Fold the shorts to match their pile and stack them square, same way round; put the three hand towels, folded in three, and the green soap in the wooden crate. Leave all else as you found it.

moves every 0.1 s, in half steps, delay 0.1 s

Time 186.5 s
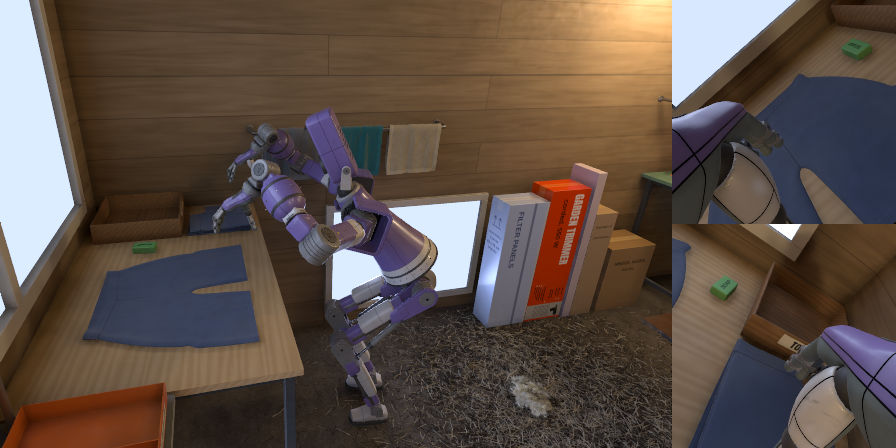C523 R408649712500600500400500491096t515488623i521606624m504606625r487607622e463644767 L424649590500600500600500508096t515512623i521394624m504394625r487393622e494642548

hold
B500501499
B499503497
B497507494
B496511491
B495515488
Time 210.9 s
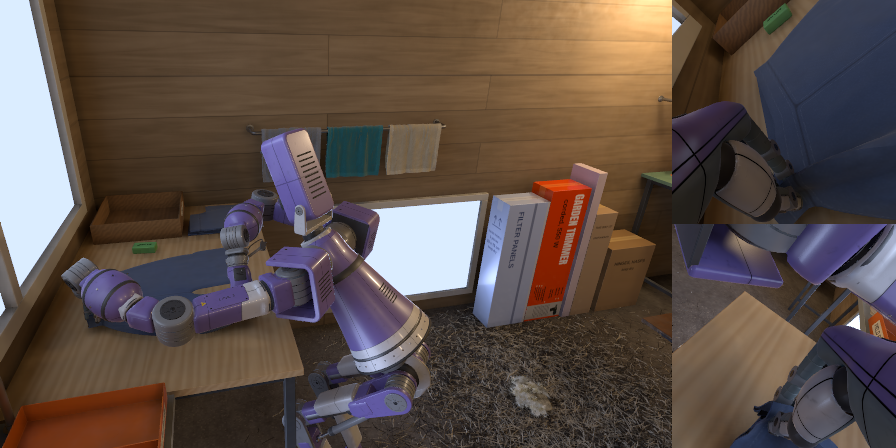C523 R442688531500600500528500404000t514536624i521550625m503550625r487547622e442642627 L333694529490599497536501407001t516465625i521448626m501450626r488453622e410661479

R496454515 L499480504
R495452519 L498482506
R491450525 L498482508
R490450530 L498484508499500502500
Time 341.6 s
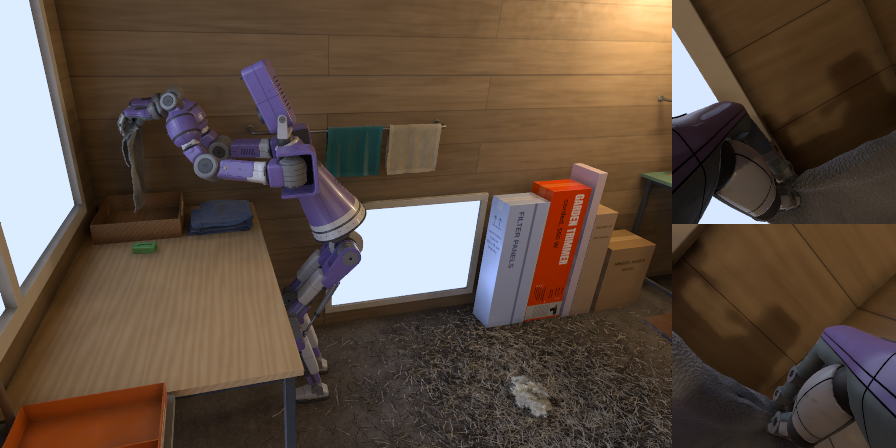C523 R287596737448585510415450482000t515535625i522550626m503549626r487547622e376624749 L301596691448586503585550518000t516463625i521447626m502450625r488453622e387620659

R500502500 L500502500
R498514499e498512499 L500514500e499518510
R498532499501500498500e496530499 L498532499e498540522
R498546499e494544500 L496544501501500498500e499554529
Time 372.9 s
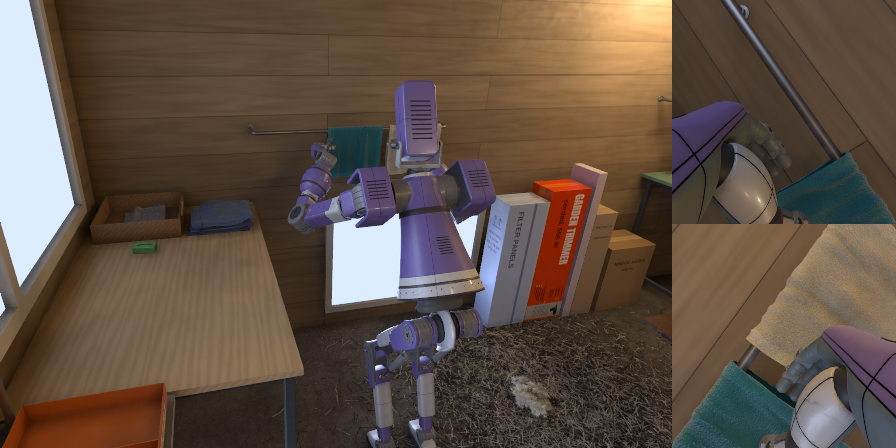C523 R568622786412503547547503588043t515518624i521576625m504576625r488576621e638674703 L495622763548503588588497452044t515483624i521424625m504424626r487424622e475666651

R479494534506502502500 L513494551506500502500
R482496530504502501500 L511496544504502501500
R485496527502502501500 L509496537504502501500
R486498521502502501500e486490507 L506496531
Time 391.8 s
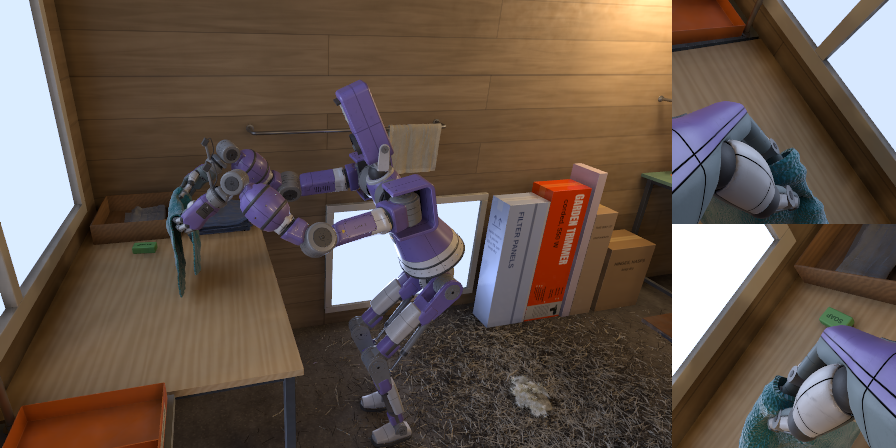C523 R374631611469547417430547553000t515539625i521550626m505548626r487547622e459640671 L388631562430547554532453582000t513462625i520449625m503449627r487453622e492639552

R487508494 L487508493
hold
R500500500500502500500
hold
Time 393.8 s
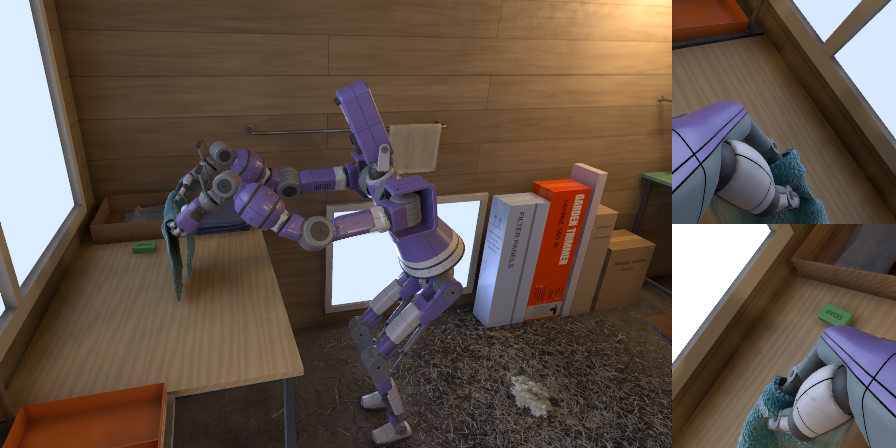C523 R370633610470549418432549554000t515539625i521550626m505548626r487547622e459636668 L385633560431549554530451582000t513462625i520449625m503449627r487453622e491636555

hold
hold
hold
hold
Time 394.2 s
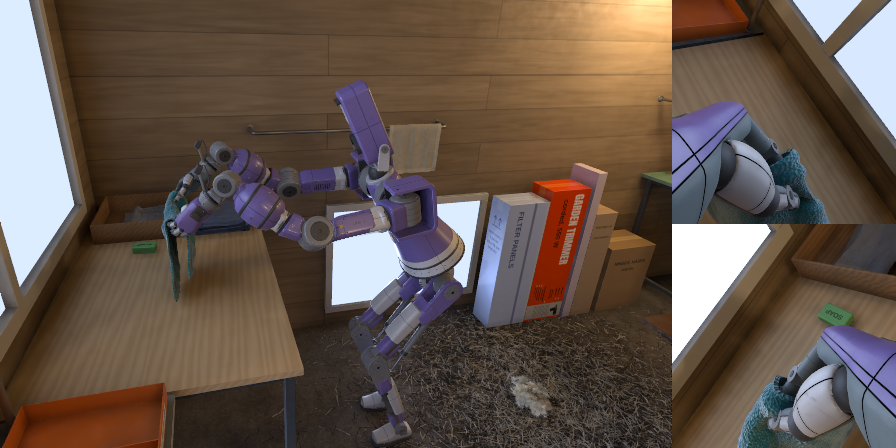C523 R370633610470549418432549554000t515539625i521550626m505548626r487547622e459636668 L385633560431549554530451582000t513462625i520449625m503449627r487453622e491636555

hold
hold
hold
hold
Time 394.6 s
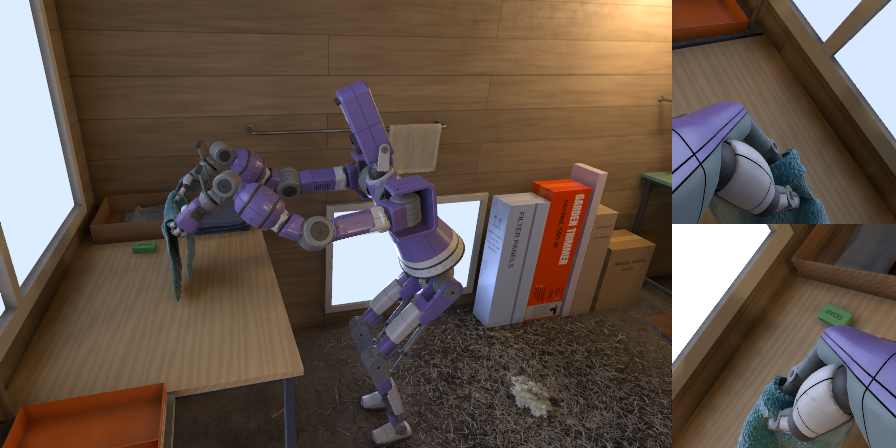C523 R370633610470549418432549554000t515539625i521550626m505548626r487547622e459636668 L385633560431549554530451582000t513462625i520449625m503449627r487453622e491636555

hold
R479502494497500510500 L477502494497500510500
R456504488494500521500 L456504488494500521500
R448510486492500529500 L448510486493500527500
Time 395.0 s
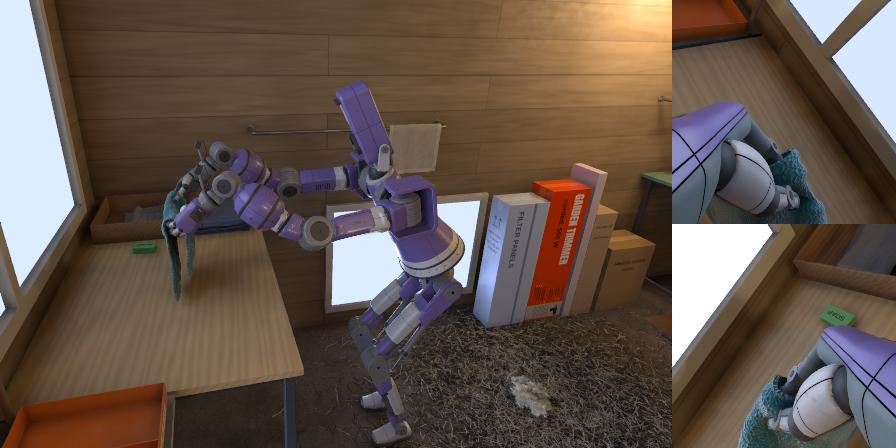C523 R369633609469547418430547554000t515539625i521550626m505548626r487547622e459636667 L383633560430547554531453582000t513462625i520449625m503449627r487453622e490636555

R456514488490500528500 L456516486492500529500
R496524499 L496524499
R537530510501500498500 L537530510500498500500
R562534516506500487500 L562532516504498486500e531546463
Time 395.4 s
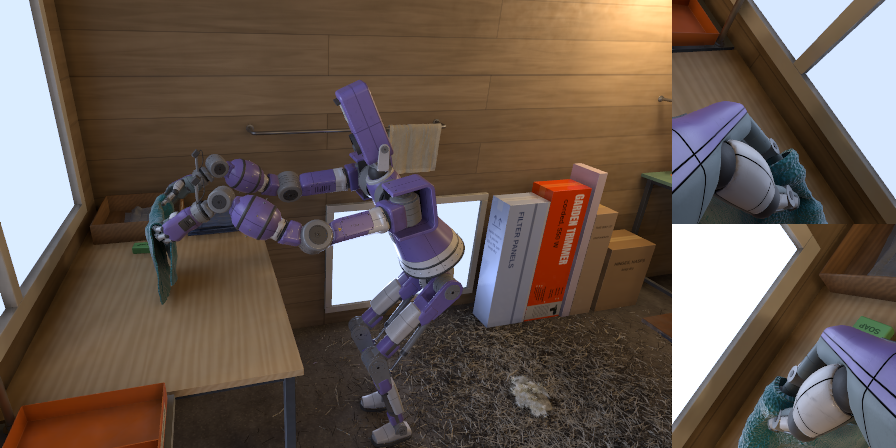C523 R361636607462537415423538551000t515539625i521550626m505548626r487547622e460641667 L375637558423537552539462584000t513462625i520449625m503449627r487453622e491642556

R572538519505500481500 L572538519506500479500
R571548521506500477500e509546536 L572548519507502475500
R567556520507498473500 L567556520507502473500
R561564518508498471500 L561564518509500473500
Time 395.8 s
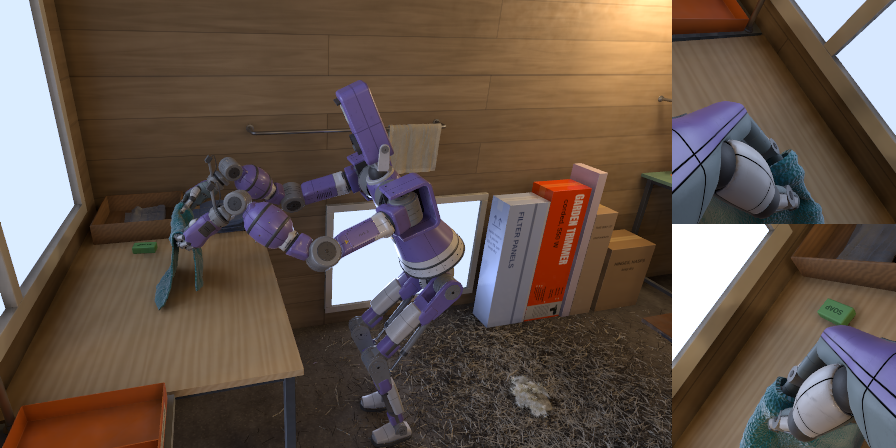C523 R377647612468546418429546554000t515539625i521550626m505548626r487547622e462656676 L392647562429547553531454583000t513462625i520449625m503449627r487453622e499653548

R558572515507500473500 L558572515509500473500
R560574516507500473500 L560576516508502471500
R563578519508498471500 L563578519508502471500
R565574519510498472500 L565574519508500471500e528532487
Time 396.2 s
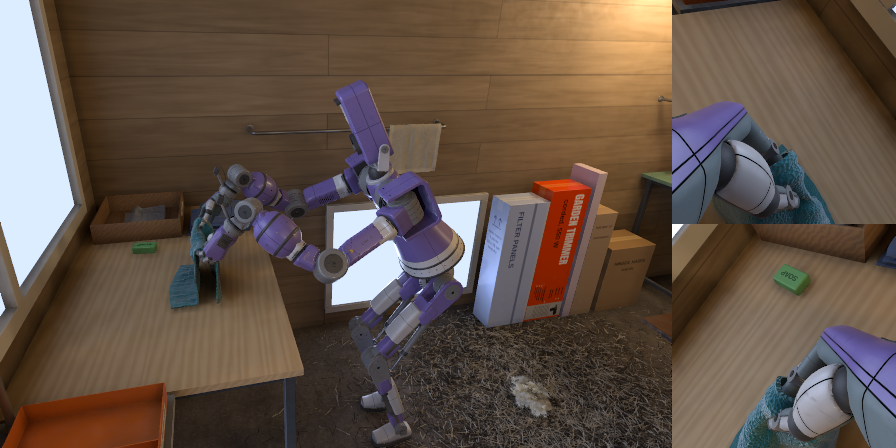C523 R389661615477555420439556556000t515539625i521550626m505548626r487547622e465663679 L403661566438555556523445580000t513462625i520449625m503449627r487453622e503659546

R569576520510498472500 L570574518508500471500e531532485
R572568519507500475500e524538525 L572568519507500475500e534534488
R573564520506500477500 L573564521506500477500
R571556521506498479500 L571556521506502479500
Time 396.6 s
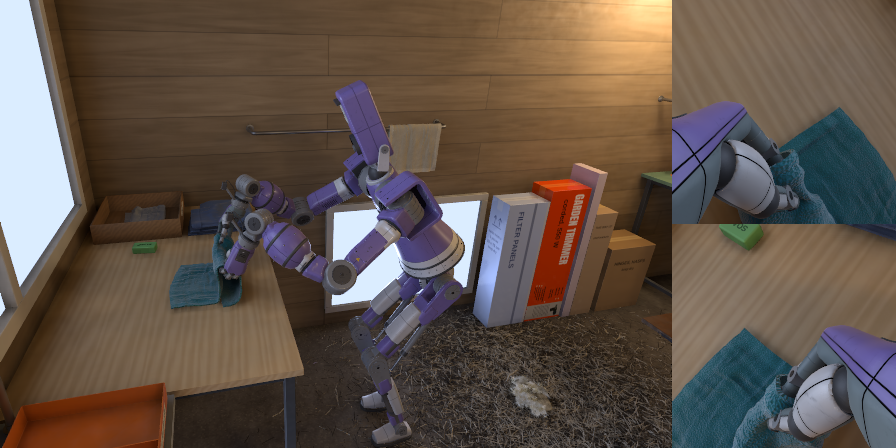C523 R405677620489563423450563559000t515539625i521550626m505548626r487547622e470672684 L419677570450563559511437577000t513462625i520449625m503449627r487453622e510667544

R571552521505498481500e525530531 L572552519507502481500
R565542519504500485500e517514546 L564542517506500485500
R560536516503500488500e513504553 L558536515503500488500
R548528513503498490500e508498548 L548526515503502490500e529508483
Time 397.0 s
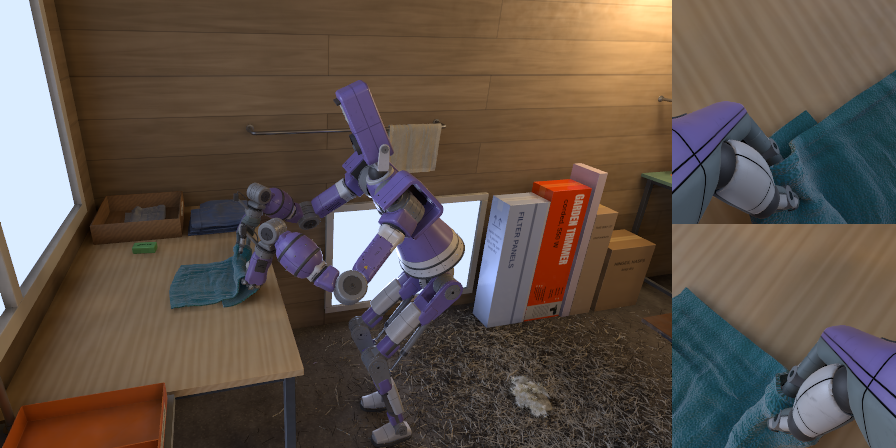C523 R420688624497567426459567562000t515539625i521550626m505548626r487547622e476679691 L435688575458567562502433574000t513462625i520449625m503449627r487453622e518675542

R536520512e505496536 L537520510e523496475
R519510505501500496500e503498521 L521512506501500496500e513494483
R506504502
hold
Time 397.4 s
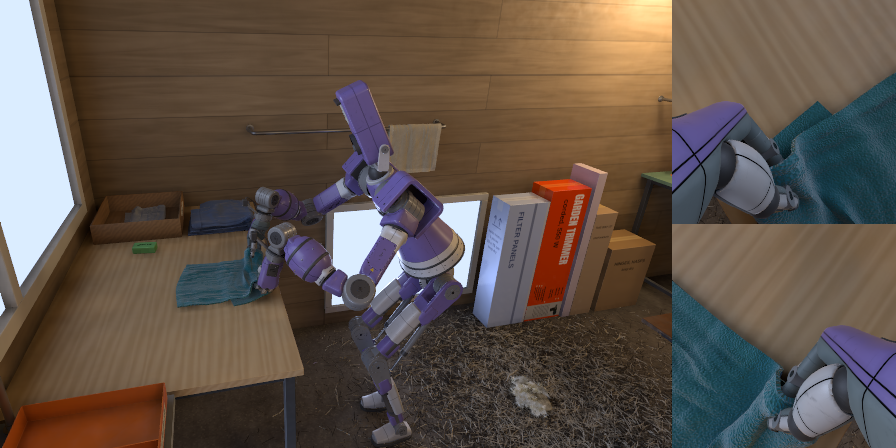C523 R429693626500568426462568562000t515539625i521550626m505548626r487547622e477678699 L443693577461568563499432573000t513462625i520449625m503449627r487453622e523675538

hold
hold
hold
R500500500 L500502500
R502502501e497492510
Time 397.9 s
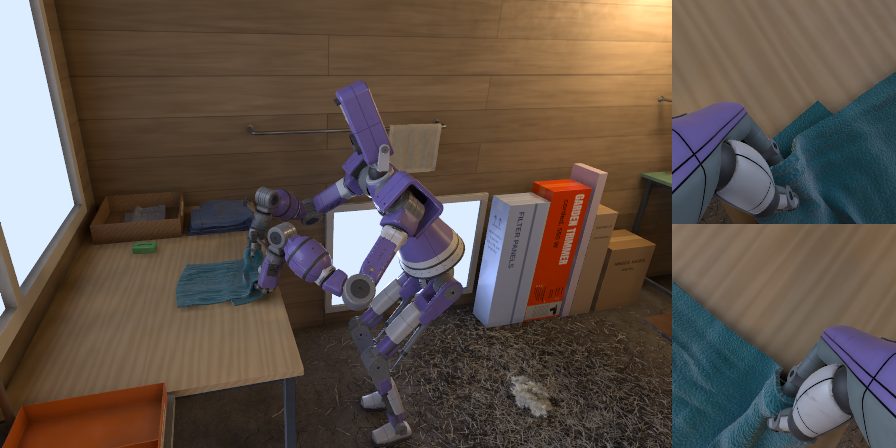C523 R429693627501568427462568563000t515539625i521550626m505548626r487547622e477678699 L443693577462568563499432573000t513462625i520449625m503449627r487453622e523675538

R502504501e496488515 L502504501
R502506501e496490514 L502506501
L502506501
R502504501 L502504501
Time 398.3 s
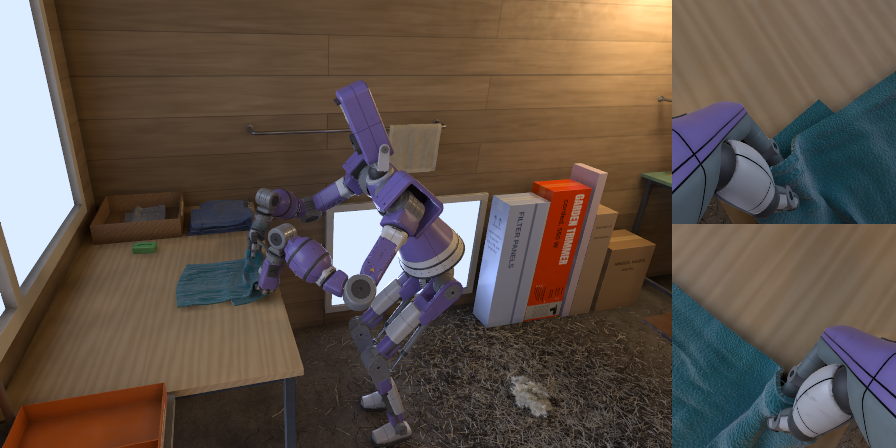C523 R429694627501568427462568563000t515539625i521550626m505548626r487547622e477677702 L443694577462568563499432573000t513462625i520449625m503449627r487453622e524675538

hold
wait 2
R501498498 L499498502
R501496496t503529486i498483492m500493495r500503500 L499496504t506469486i500514494m501510494r500497500
R501496496t501509495i499500498m499506498r499511501 L499496504t503489495i501499499m501495499r500489501
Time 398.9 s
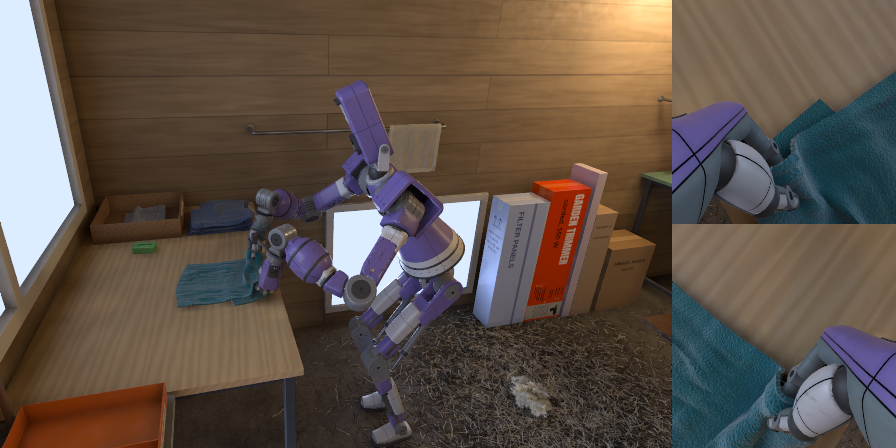C523 R429694627501568427462568563000t515539625i521550626m505548626r487547622e477677702 L443694577462568563499432573000t513462625i520449625m503449627r487453622e524676538

R503496497t500489499i500514500m499518499r499523502 L501496504t502509499i499487500m501486499r499481500
R503496497t500483500i500518500m499516500r500516500 L501496504t500515500i498483501m501483499r500478501
R503496497t501481501i500518499m500515500r501509499 L499496504t501519501i498482500m501484499r501487499
R503496497t500490500i500509499m500508500r501505499 L499496504t500510500i499490500m500492499r501494499
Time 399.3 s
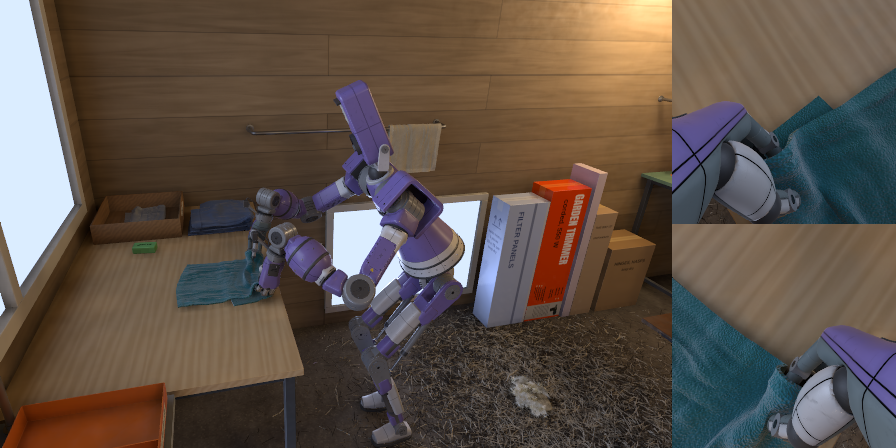C523 R430694626501568427462568562015t515532624i521562626m504563625r487566623e476676701 L443694578462568563499432573015t515467624i522439625m504437626r487435622e523676539

R501496496t500498500i500502500m500504500 L501498504t500503500i499497500m500498500
R501496496 L501496504i500501500
Lt500499500m500501500
R500500508 L502498492
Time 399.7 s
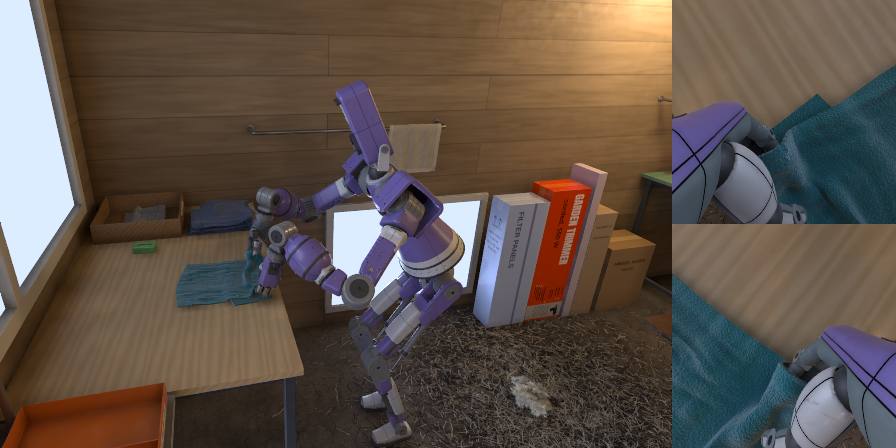C523 R430693625501568427462568562032t515523624i521571625m504570625r488571622e476676700 L443693579462568563499432573033t515477625i521429626m504430626r488430621e523675539

R495500517 L505500483
R493500525 L506500477
R492500529 L508500471
R492500531 L511500468
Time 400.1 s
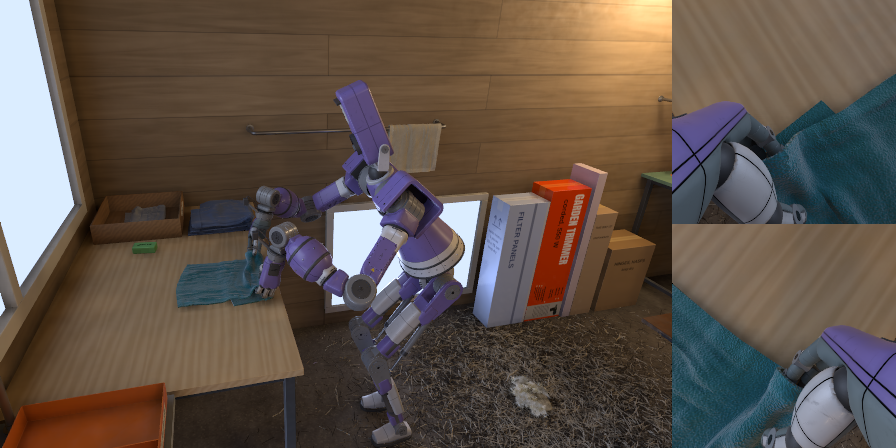C523 R429693628501568426462568562032t515524624i521570626m504570625r488571622e477676703 L444692576462568563499432573031t515476624i521430625m504430625r488429621e524675537

R489498534 L511500466
R491498535 L509498467
R491496533 L509496467
R492492531 L508492469
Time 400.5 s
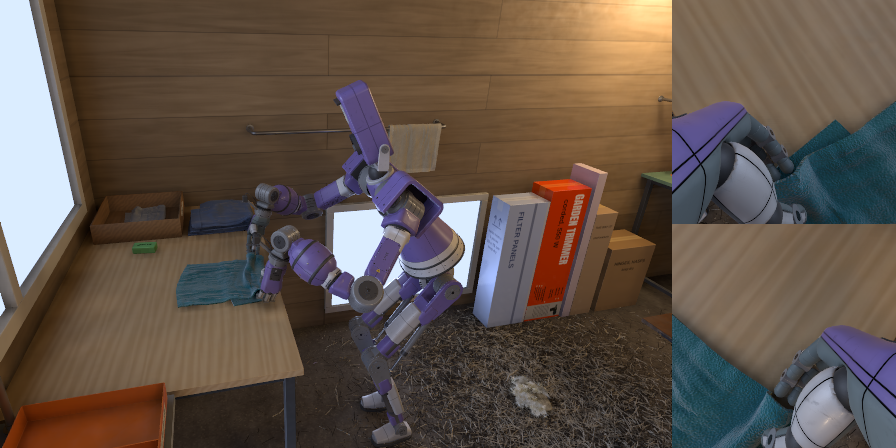C523 R427692635501568426462568562032t515524624i521570626m504570625r488571622e478675708 L446692569462568563499432573031t515476624i521430625m504430625r488429621e529674534

R491488527 L508488471
R492486523 L506486477
R495486517 L505488483
R497492510 L503492490
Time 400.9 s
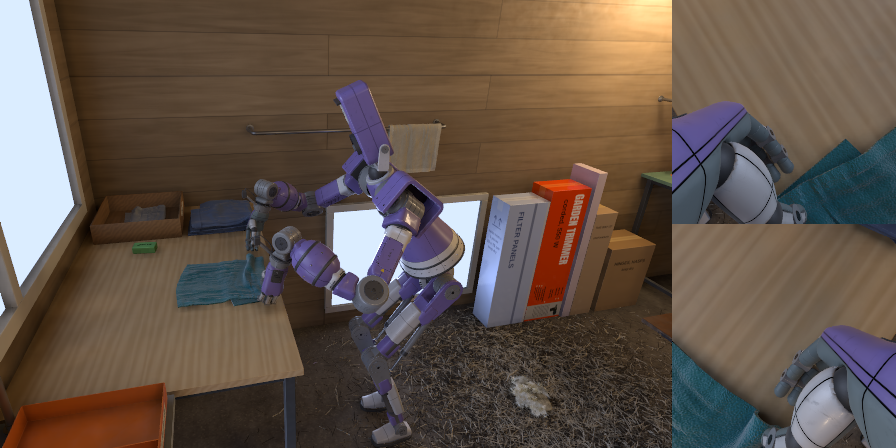C523 R425690642501568426462568562032t515524624i521570626m504570625r488571622e479674712 L448690563462568563499432573031t515476624i521430625m504430625r488429621e531672531

hold
hold
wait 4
L499500502
hold
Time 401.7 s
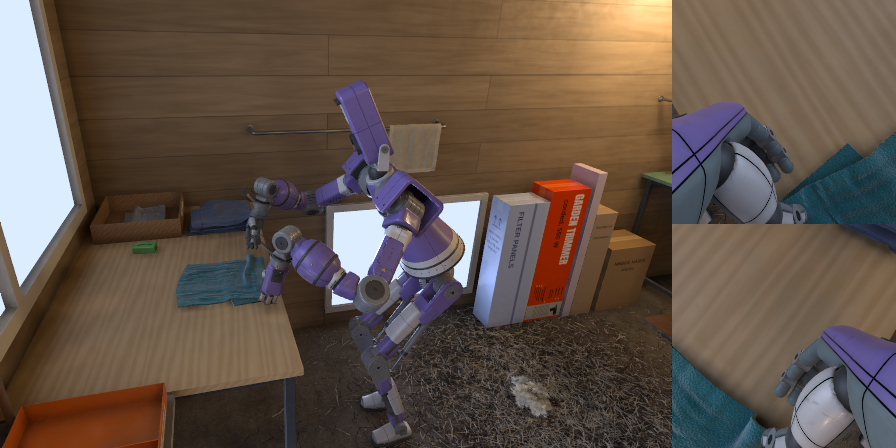C523 R425689643501568427462568562032t515524624i521570626m504570625r488571622e479673713 L448689562462568563499432573031t515476624i521430625m504430625r488429621e532672530

hold
hold
R498498499501496502500t500494500i500505500m500505500r500505499 L498498499498504501500t500505500i500494500m500494500r500494500
R497494497503492503500t500489500i500511500m500511500r500511499 L494494500496508501500t500511500i500489500m500488500r500489500
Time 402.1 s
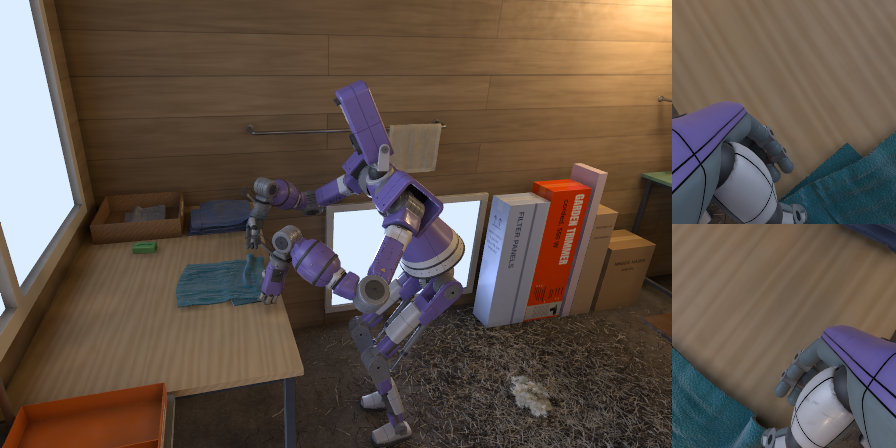C523 R425689643501568427461568562032t515524624i521570626m504570625r488571622e479673713 L448689562462568563500432573032t515477624i521430625m504430625r488429621e532672531

R495492497505490503500t500487500i500513500m500513500r500512500 L492492500494510500500t500513500i500487500m500487500r500487500
R493492494505488503500r500509500 L492492500494510500500t500510500m500491500
R491490494507488506500t500495500 L491490502491512502500
R491490494507486506500 L489490503491514502500
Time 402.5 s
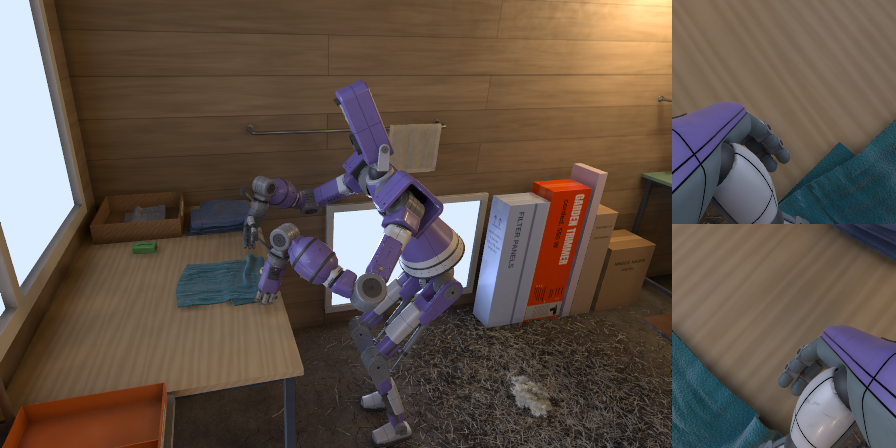C523 R424687642505571429455564562058t515511624i521583626m504583625r488584622e477671712 L447687562466571562506436576058t515490624i521417625m504417625r488416621e530670530

R492488492507484506500 L487490503491516502500
R492490490509482506500 L487490503489518501500
R490488489508480508500 L487488503487520501500
R489488489508480508500 L487488503487520503500
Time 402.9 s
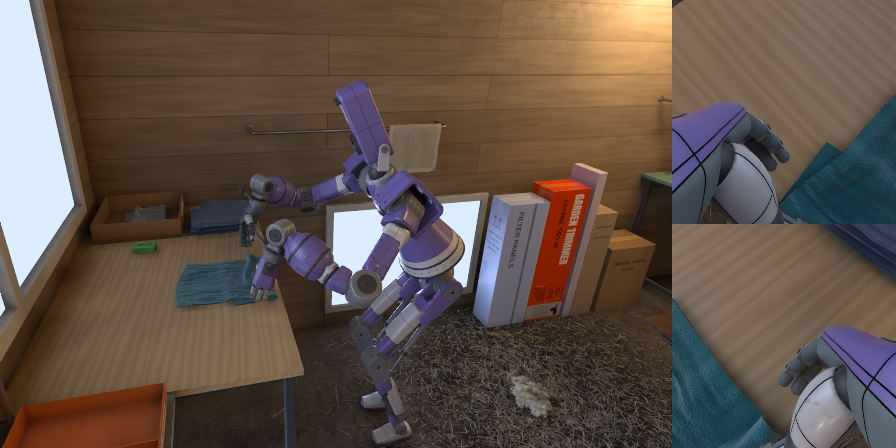C523 R422685640510575435444558559060t515509624i521584626m504584625r488585621e474669710 L444685562473575560517442580060t515491624i521416625m504416625r488415621e526668531

R489488489510478509500 L484488504487522503500
R489490489512476509500 L482490506487524503500
R487492486511476511500 L482490506485524502500
R488490484511476511500e486478492 L482492506485526502500
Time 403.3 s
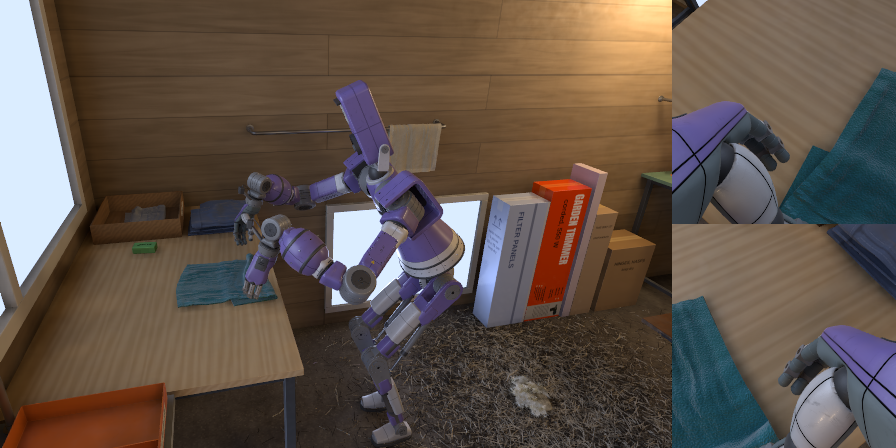C523 R420683638515581443430549552060t515509624i521584626m504584625r488585621e471665707 L441683563482581556532451581060t515491624i521416625m504416625r488415621e522665531

R488492484512474509500 L481492507485526502500
R488494484511472511500 L479494509484526504500
R488496482513472512500 L479496509482528504500
R488496482513472512500 L479498509482528504500
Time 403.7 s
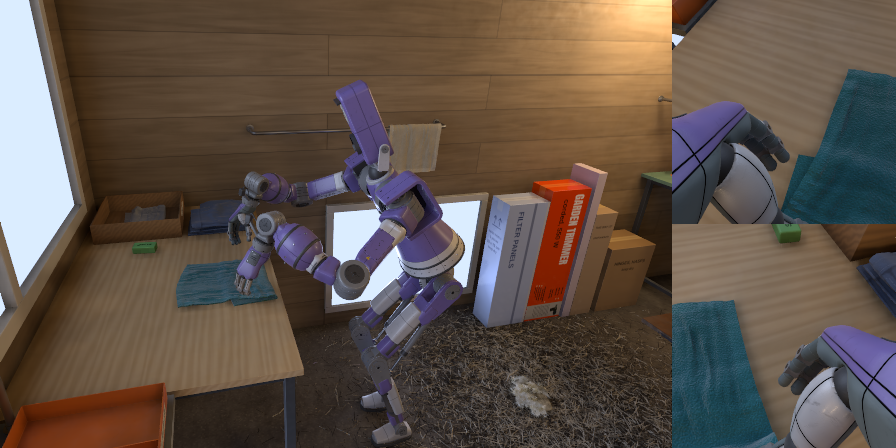C523 R417682635518587455417538540060t515509624i521584626m504584625r488585621e468661705 L437682565492587548549461578060t515491624i521416625m504416625r488415621e517662533

R487498480511472511500 L478498511482528504500
R487502478511472511500 L478500513483528502500
R488504476513472512500 L476504514483528502500e481486507
R487506472513472512500 L473508518482530504500e481486507
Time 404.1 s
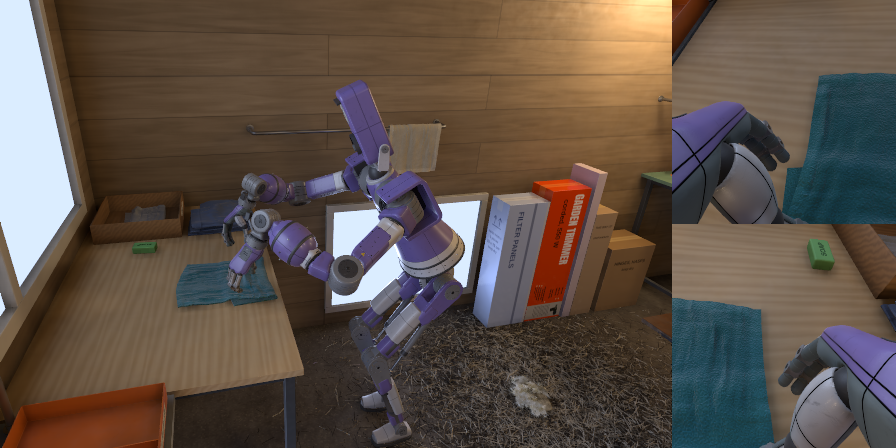C523 R414682630519593470406526522060t515509624i521584626m504584625r488585621e465658700 L432682567500594535568474569060t515491624i521416625m504416625r488415621e512658535

R487510470513472512500 L473508518484528504500
R487510470513472512500 L475510518484528504500
R489512472511472511500 L476512519482528504500
R491514473511472511500 L476514519482528504500
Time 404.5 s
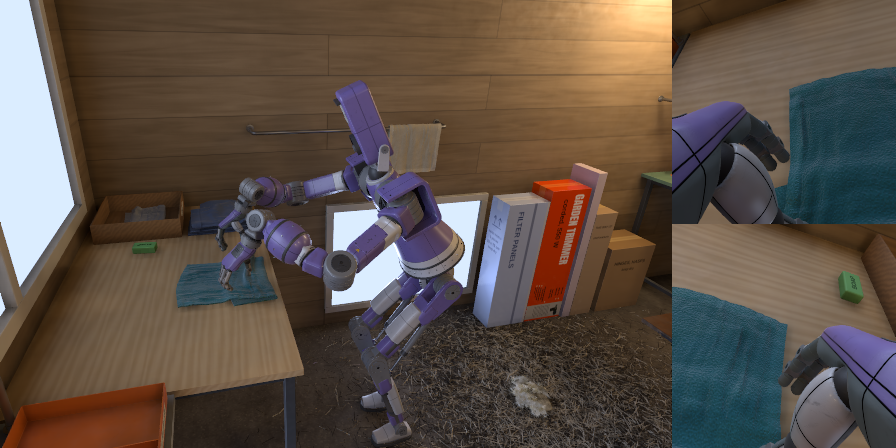C523 R412684625516597482402518505060t515509624i521584626m504584625r488585621e464657696 L427684570504597524580482557060t515491624i521416625m504416625r488415621e509657537

R492514477511474511500 L477516517484526504500
R491514479511474511500 L482516514485524502500
R494516482512474509500 L487514511485526502500
R497516487510476509500 L489516510487524503500
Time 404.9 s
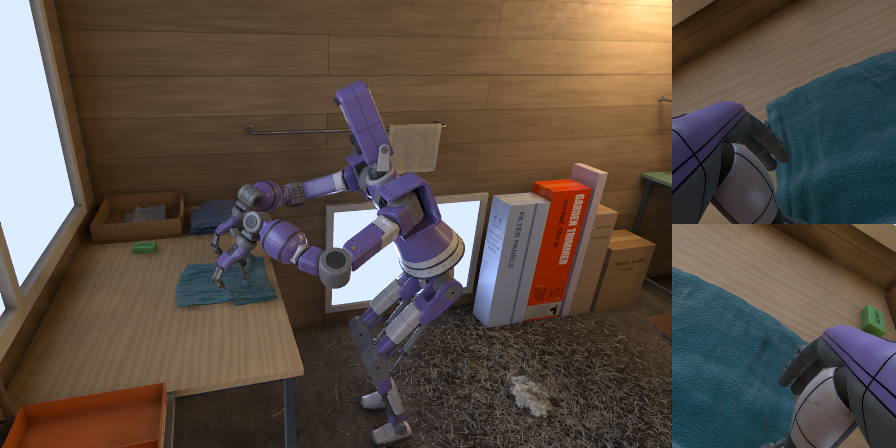C523 R409687620511599494401510486060t515509624i521584626m504584625r488585621e463656692 L422688573506599511591490541060t515491624i521416625m504416625r488415621e506656540

R498516491508480508500 L494516507489520503500
R499516496508484508500 L497516503489516501500
R499518498e501500504 L498516501494510500500
R500518500 L499518502
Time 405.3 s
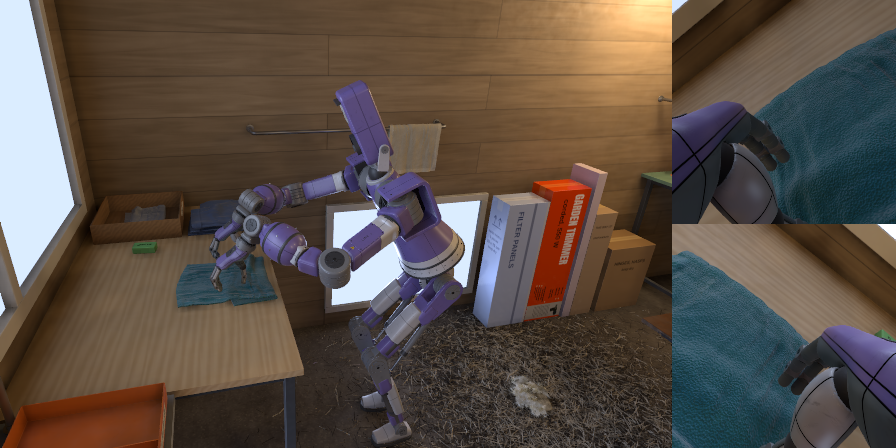C523 R409691619505600502404505473060t515509624i521584626m504584625r488585621e463657691 L421691574505600501596494528060t515491624i521416625m504416625r488415621e505657541

R500518500 L500518500
R500520500 L500518500
R500518500 L500520500
R498516499 L500518500
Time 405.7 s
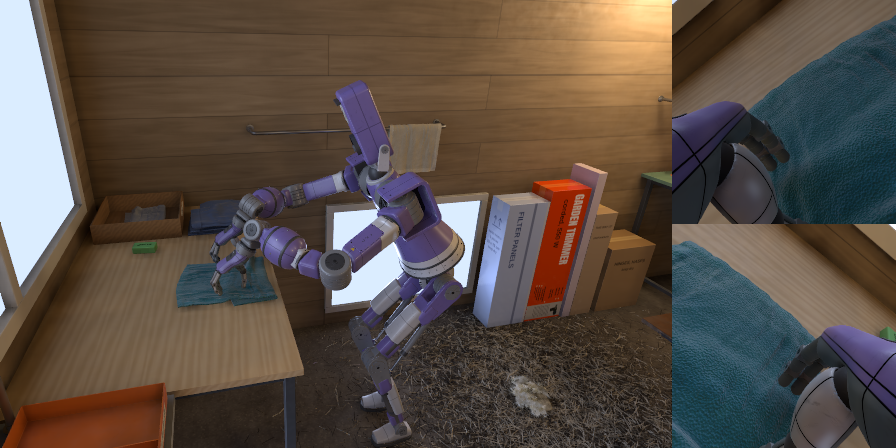C523 R409696619505600502404505473060t515509624i521584626m504584625r488585621e464658692 L421696574506600501596494527060t515491624i521416625m504416625r488415621e506659541

R498516499500498500500 L498514499
R500514500 L498514499
R500512500 L500514500
R500510500 L502510501
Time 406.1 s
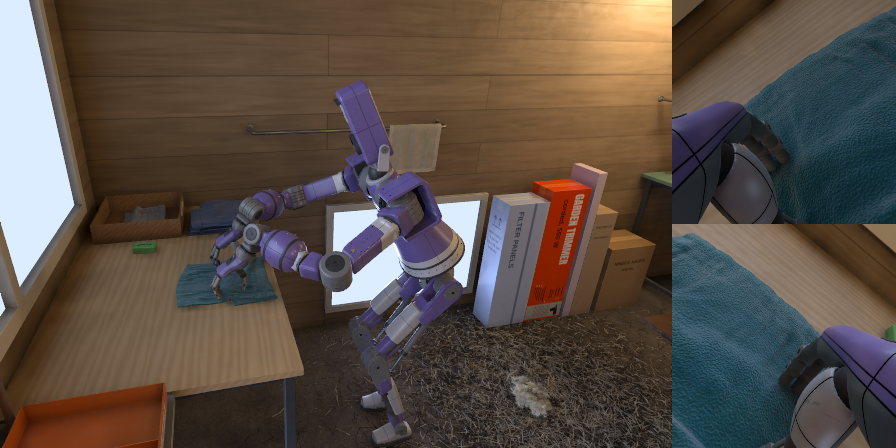C523 R408699619505600502404505472060t515509624i521584626m504584625r488585621e464660692 L421699574505600501596494527060t515491624i521416625m504416625r488415621e507660542

R500506500 L500506500
R500504500
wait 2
Rt500504500i500498500m500498500r500497500 Lt500496500i500503500m500503500r500503500
Rt500506500i500496500m500495500r500495500 Lt500494500i500505500m500505500r500505500
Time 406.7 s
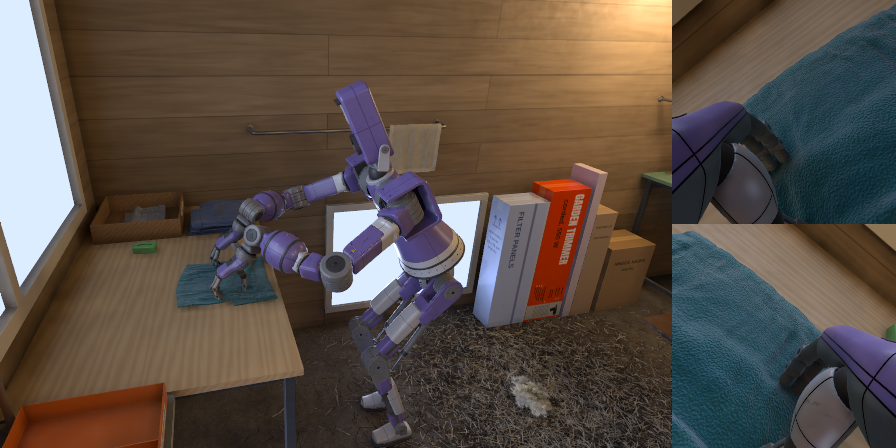C523 R409699619505600501404505472060t515509624i521584626m504584625r488585621e464660692 L421699574505600501596495527060t515491624i521416625m504416625r488415621e507661542

Rt500506500i500495500r500495500 Lr500505500
Rt500505500i500495500m500495500r500495500 Lt500495500i500505500m500505500r500505500
Rt500504500i500495500m500495500r500495500 Lt500496500i500505500m500505500r500505500
Rt500504500i500495500m500495500r500495500 Lt500496500i500505500m500505500r500505500
